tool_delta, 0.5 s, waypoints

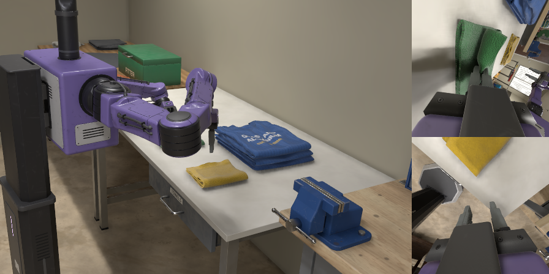R 18 565 1327, 7 100 4, 99 -6 -12, 43. L -103 704 1824, 39 58 -71, 28 -81 -51, 8. Base. Camera 1546, 2 37 93, 100 -5 0

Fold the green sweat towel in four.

R500500500 L499496499497500500524
